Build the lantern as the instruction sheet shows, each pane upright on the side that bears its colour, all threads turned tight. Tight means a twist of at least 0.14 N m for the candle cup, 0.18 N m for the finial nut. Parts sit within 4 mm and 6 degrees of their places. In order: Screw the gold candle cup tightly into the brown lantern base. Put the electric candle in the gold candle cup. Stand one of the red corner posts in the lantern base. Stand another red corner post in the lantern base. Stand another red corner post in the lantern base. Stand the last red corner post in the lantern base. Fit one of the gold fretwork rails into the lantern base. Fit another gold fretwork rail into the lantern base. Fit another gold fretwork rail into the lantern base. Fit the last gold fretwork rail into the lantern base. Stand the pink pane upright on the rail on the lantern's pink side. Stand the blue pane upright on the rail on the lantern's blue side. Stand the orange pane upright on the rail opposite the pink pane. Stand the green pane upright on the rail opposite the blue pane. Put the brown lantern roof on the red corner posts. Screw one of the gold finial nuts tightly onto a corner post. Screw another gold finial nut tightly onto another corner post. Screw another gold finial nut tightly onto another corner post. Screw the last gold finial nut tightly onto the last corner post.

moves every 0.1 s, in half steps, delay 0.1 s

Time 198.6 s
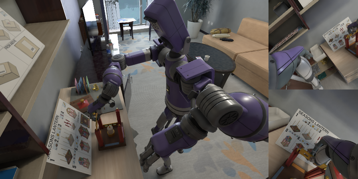C539 R437670389495600498402494479000t515540624i521556624m504555626r490540566e470621472 L517609303500600500597500522096t515512623i521394624m504394625r487393622e601601323

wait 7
R498502499
R498506499
R501508498e499496497
R503508499
R500504500
hold
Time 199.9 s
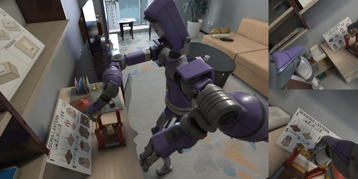C539 R437671389495600498402494479000t515540624i521556624m504555626r490540566e470621471 L517609303500600500597500522096t515512623i521394624m504394625r487393622e601601323

R500502500
hold
hold
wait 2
R500514500501500498500
R500530500
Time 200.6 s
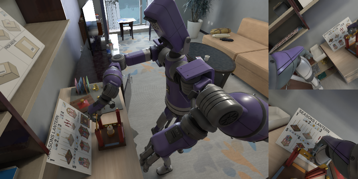C539 R437673389495600498402495479000t515540624i521556624m504555626r490540566e470622471 L517609303500600500597500522096t515512623i521394624m504394625r487393622e601601323

R498548499501500498500
R498558499501502498500
R498562499500500496500
R500564500
R500564500501500498500e508526493
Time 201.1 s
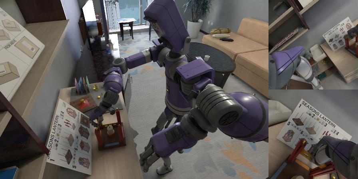C539 R437687389498600498402498479000t515541624i521556624m504555626r490540566e472630470 L517609303500600500597500522096t515512623i521394624m504394625r487393622e601601323

R500564500501500498500e510526489
R498562499499500497500e512528490
R499562502499500497500
R501560503
R500550500
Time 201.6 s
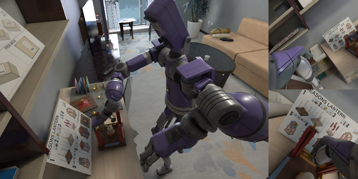C539 R437704389500600499402500479000t515541624i521556624m504555626r490540566e475638468 L517609303500600500597500522096t515512623i521394624m504394625r487393622e601600323

R501536498
R500524500
hold
R500504500
hold
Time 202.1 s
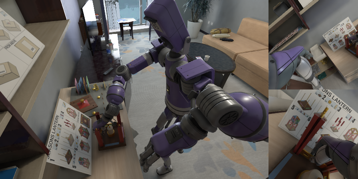C539 R437709389500600499402499479000t515541624i521556624m504555625r490540566e476641467 L517609303500600500597500522096t515512623i521394624m504394625r487393622e601600323

hold
Rt499501500i500497499m500499500
Rt500501500i500499500
Rt500499500i500501500m500501500
Ri500502500m500502500
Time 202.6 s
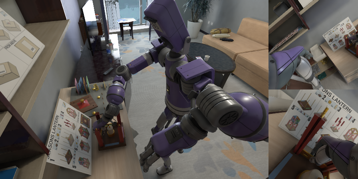C539 R437710389500600499402499479002t515539624i521556625m504556626r490540566e476641467 L517609303500600500597500522096t515512623i521394624m504394625r487393622e601600323

Rt500499500i500502500m500503500
Rt500498500i500503500m500503500
Rt500497500i499503500m500503500
Rt500495500i501503500m500503500
Ri502501501m501502500
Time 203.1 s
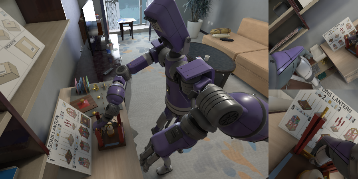C539 R437710389500600499402500479009t515536624i520560625m504560626r490540566e476641467 L517609303500600500597500522096t515512623i521394624m504394625r487393622e601600323

Rt500497500m502501500
R500496500t500498500i502500500
R500482500
R500464500i501501500
R500438500e483464507
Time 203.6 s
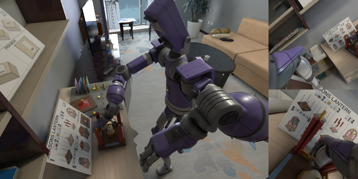C539 R437706389500600499402499479013t515533624i523561625m506561626r490540566e475639467 L517609303500600500597500522096t515512623i521394624m504394625r487393622e601600323

R499412502e479450510
R499396502e480444512
R500392504501500498500e483444512
R498390513e482444518
R495392527e482444531
